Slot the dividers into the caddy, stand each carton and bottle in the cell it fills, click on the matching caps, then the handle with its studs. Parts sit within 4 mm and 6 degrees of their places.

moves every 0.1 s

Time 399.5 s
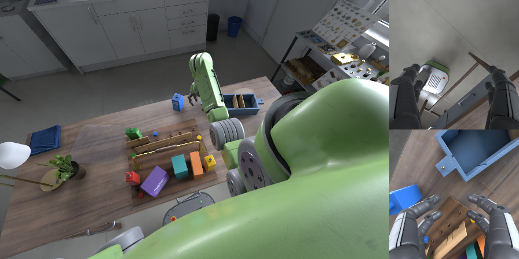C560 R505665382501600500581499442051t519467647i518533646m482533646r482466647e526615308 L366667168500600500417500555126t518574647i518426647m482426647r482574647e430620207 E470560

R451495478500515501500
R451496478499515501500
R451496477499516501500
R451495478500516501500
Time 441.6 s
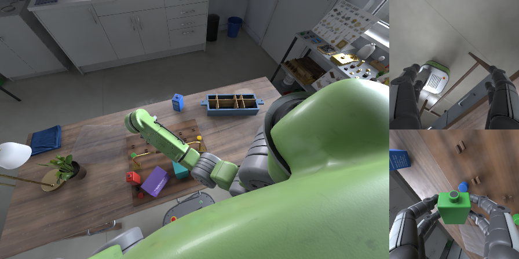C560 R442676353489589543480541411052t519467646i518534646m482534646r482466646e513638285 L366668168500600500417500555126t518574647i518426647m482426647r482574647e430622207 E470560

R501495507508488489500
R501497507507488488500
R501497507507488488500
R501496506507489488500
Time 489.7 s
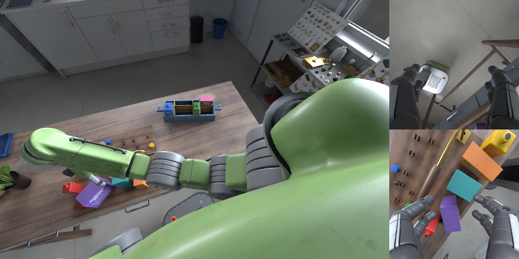C560 R408656289502600500576499435074t518454646i518545646m482545646r482455646e479612278 L366670168500600500417500555126t518574647i518426647m482426647r482574647e431624208 E470560

R464510467500493502500
R470514472500494502500
R477517479500495502500
R486518488500497502500
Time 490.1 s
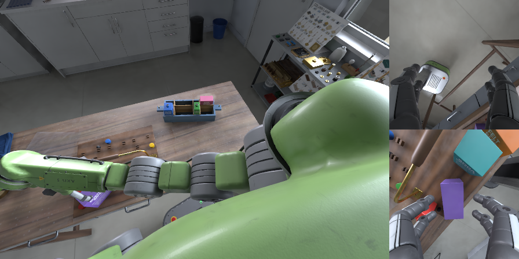C560 R392663276502600500583499444075t518454646i518545646m482545646r482455646e468607273 L367670168500600500417500555126t518574647i518426647m482426647r482574647e431624208 E470560

R494517495500498502500
R499511499
hold
hold
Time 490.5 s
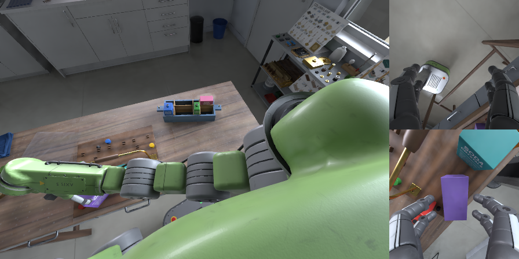C560 R390668274501600500584500445074t518454646i518545646m482545646r482455646e467608272 L367670168500600500417500555126t518574647i518426647m482426647r482574647e431624208 E470560

hold
hold
hold
R503499500
hold
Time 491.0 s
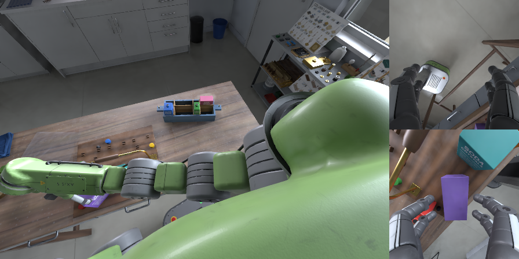C560 R390668274500600500584500445074t518454646i518545646m482545646r482455646e468608272 L367670168500600500417500555126t518574647i518426647m482426647r482574647e431624208 E470560

hold
hold
R503507500499500500500
R504515500
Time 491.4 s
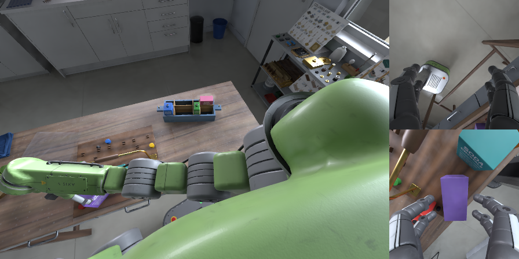C560 R390669274500600500584500445074t518454646i518545646m482545646r482455646e468609272 L367670168500600500417500555126t518574647i518426647m482426647r482574647e431624208 E470560

R503516500
R502512500
R502507500
hold
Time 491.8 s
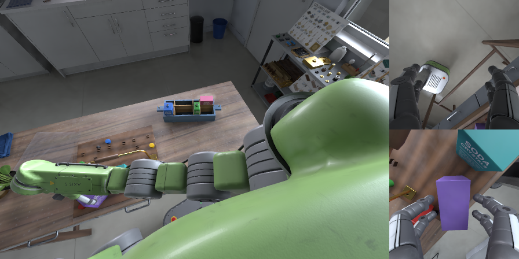C560 R391675274500600500584499445074t518454646i518545646m482545646r482455646e468611272 L367670168500600500417500555126t518574647i518426647m482426647r482574647e431624208 E470560

hold
R502500499t500504500i500497500m500497500r500504500
Rt500509500i500491500m500491500r500509500
Rt500513500i500488500m500487500r500513500
Rt500511500i500488500m500488500r500512500
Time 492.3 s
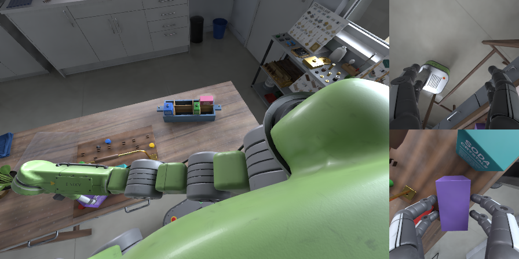C560 R391675274500600500584499445058t518463646i518537646m482537646r482463646e468611272 L367670168500600500417500555126t518574647i518426647m482426647r482574647e431624208 E470560

Rt500503500i500495500m500495500r500505500
Rt500505499i500491499m500491499r500509499
R502498500t500508499i500487498m500487498r500513498
R501496500
R501491500
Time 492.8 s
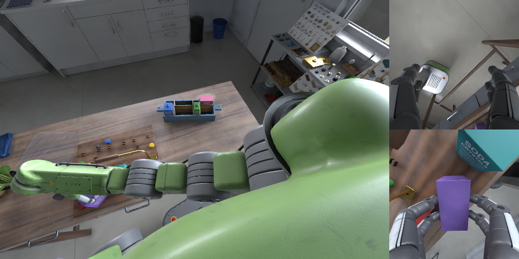C560 R391674274500600499584499445052t518466647i518534647m482534647r482466646e468611272 L367670168500600500417500555126t518574647i518426647m482426647r482574647e431624208 E470560

R502484500
R502478500
R501476500
R502479500
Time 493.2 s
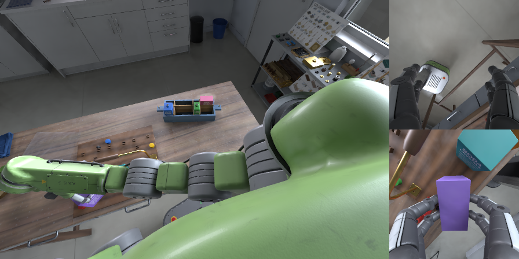C560 R391666275500600499584500445052t518466647i518534647m482534647r482466646e468609272 L367670168500600500417500555126t518574647i518426647m482426647r482574647e431624208 E470560

R502487499
hold
hold
hold
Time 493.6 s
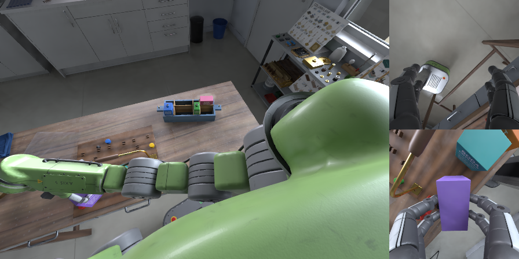C560 R391664274500600500584500445052t518466647i518534647m482534647r482466646e468608272 L367670168500600500417500555126t518574647i518426647m482426647r482574647e431624208 E470560

R502485500
R502470500
R502458501
R503454502500501500500
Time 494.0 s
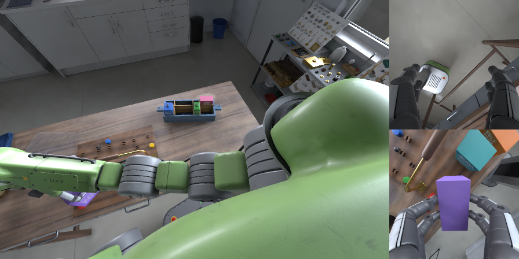C560 R391651275500600499584500445052t518466647i518534647m482534647r482466646e467604272 L367670168500600500417500555126t518574647i518426647m482426647r482574647e431624208 E470560

R506456508500502500500
R511463516500504500500
R518472528500506499500
R523480537500508499500
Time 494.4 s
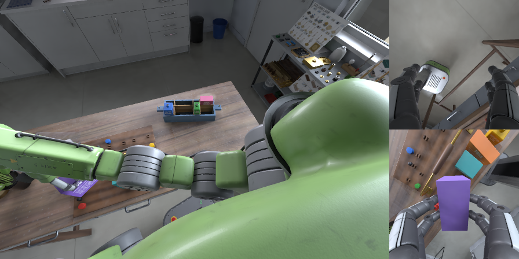C560 R396636284499600499579500439052t518466647i518534647m482534647r482466646e470597276 L367670168500600500417500555126t518574647i518426647m482426647r482574647e431624208 E470560

R526489542500509499500
R528496544500509499500
R530500545500510499500
R530501544500510499500
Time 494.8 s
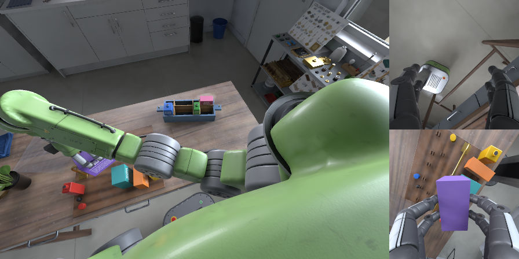C560 R407635302499600499570500429052t518466647i518534647m482534647r482466646e478598284 L367670168500600500417500555126t518574647i518426647m482426647r482574647e431624208 E470560

R531502544501510499500
R532502544501510499500
R532502543500510499500
R533502542500510499500
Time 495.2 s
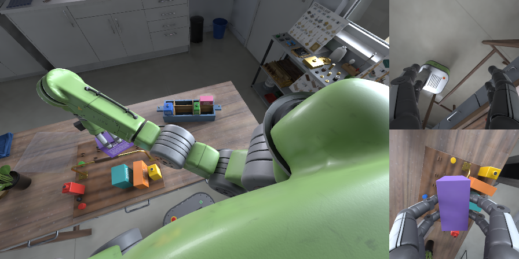C560 R420636321500600499559499419052t518466647i518534647m482534647r482466646e486599291 L366670168500600500417500555126t518574647i518426647m482426647r482574647e431624208 E470560

R534502542501510499500
R534501541501510500500
R534501540500510500500
R535502539500510499500
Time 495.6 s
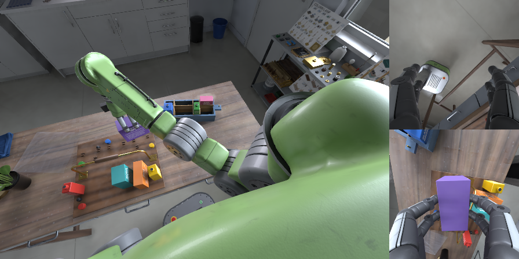C560 R435637339499600499546500411052t518466647i518534647m482534647r482466646e494601297 L366670168500600500417500555126t518574647i518426647m482426647r482574647e430624207 E470560

R536502539500510499500
R536502539500510500500
R537501538501509500500
R538502537501509499500
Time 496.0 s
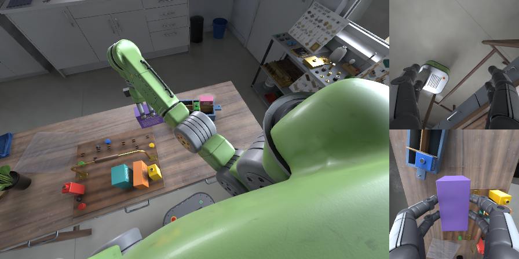C560 R450638355499600499533500405052t518466647i518534647m482534647r482466646e501602304 L366670168500600500417500555126t518574647i518426647m482426647r482574647e430624207 E470560

R538501537500510499500
R538501536500510500500
R539502535501510500500
R540502535501510499500
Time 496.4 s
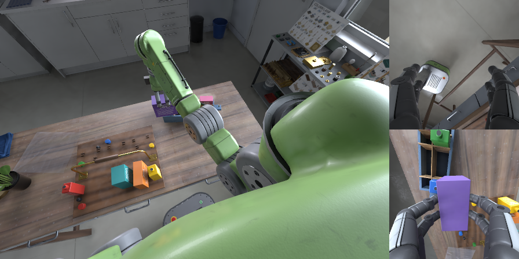C560 R466640371500600499518499402052t518466647i518534647m482534647r482466646e507602311 L366670167500600500417500555126t518574647i518426647m482426647r482574647e430624207 E470560

R539501534500510499500
R538503532500509500500
R534508527501508500500
R527513520501506500500
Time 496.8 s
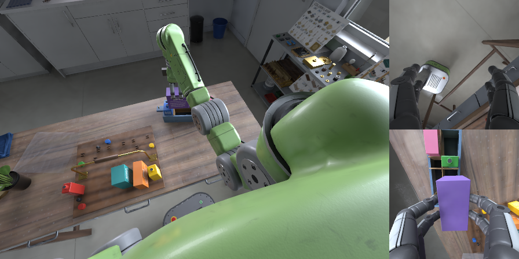C560 R481642384500600499505499400052t518466647i518534647m482534647r482466646e513603318 L366670167500600500417500555126t518574647i518426647m482426647r482574647e430624207 E470560

R517516512501504500500
R508515505
R504510501
hold
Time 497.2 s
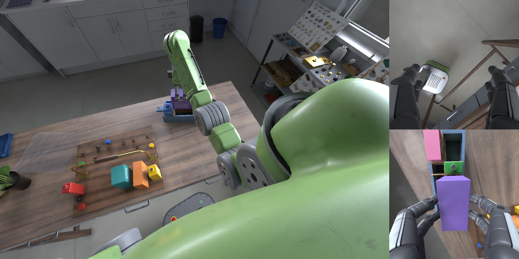C560 R484648386500600499503499400052t518466647i518534647m482534647r482466646e515607319 L366670167500600500417500555126t518574647i518426647m482426647r482574647e430624207 E470560

hold
hold
hold
R500505499
R500511499
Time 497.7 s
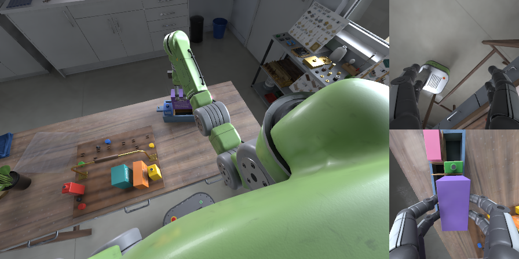C560 R484649386500600500503500400052t518466647i518534647m482534647r482466646e515608319 L366670167500600500417500555126t518574647i518426647m482426647r482574647e430624207 E470560

R501515499
R501516499
R501515499
R501512499
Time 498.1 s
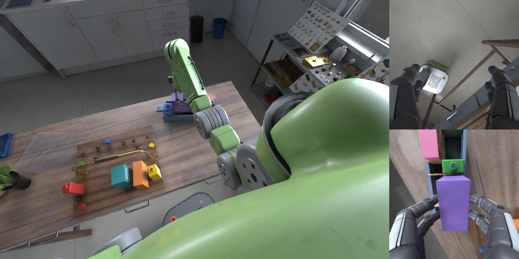C560 R484656386500600499503499400052t518466647i518534647m482534647r482466646e515613319 L366670167500600500417500555126t518574647i518426647m482426647r482574647e430624207 E470560

R502508499
R501504499
R501503499
R501503500
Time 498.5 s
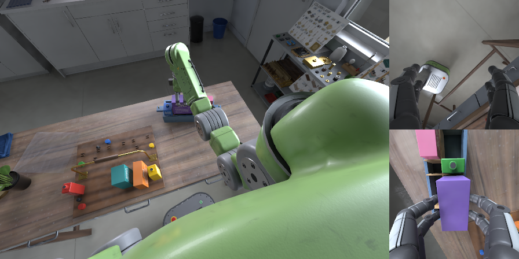C560 R484659386500600499503499400052t518466647i518534647m482534647r482466646e515614318 L366670167500600500417500555126t518574647i518426647m482426647r482574647e430624207 E470560

hold
hold
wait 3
R501499498
hold
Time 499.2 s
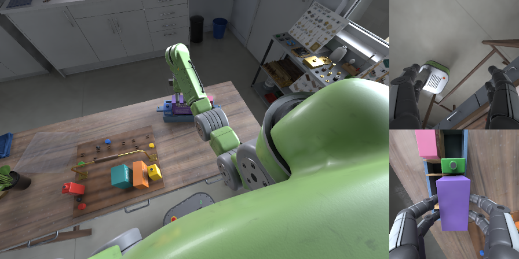C560 R484659386500600499503499400052t518466647i518534647m482534647r482466646e515615318 L366670167500600500417500555126t518574647i518426647m482426647r482574647e430624207 E470560

hold
hold
R501506500
R502513501
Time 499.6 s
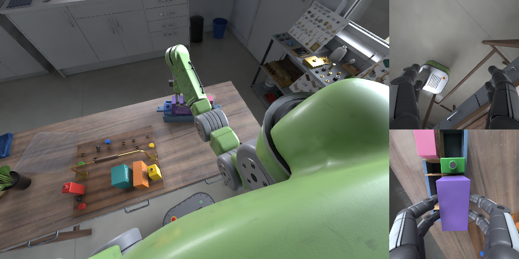C560 R484662386500600499503499400052t518466647i518534647m482534647r482466646e515615318 L366670167500600500417500555126t518574647i518426647m482426647r482574647e430624207 E470560

R502517500
R501519500
R501521499501500500500
R501520499
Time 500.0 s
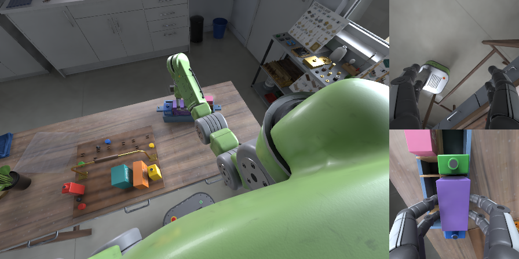C560 R484670386500600500503500400052t518466647i518534647m482534647r482466646e515620317 L366670167500600500417500555126t518574647i518426647m482426647r482574647e430624207 E470560

R501516499
R501512499
R502506499
R501501499
